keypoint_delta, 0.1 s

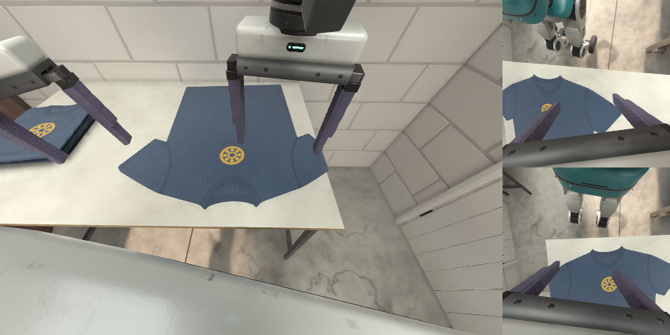R 50 213 224, 0 100 0, -98 0 20, 128. L -321 242 236, 17 98 2, -96 17 -21, 128. Base. Head 12 53. Camera 474, 0 80 60, 100 0 0

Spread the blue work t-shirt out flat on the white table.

R500500500500500500500500500 L500527502514502488508492502
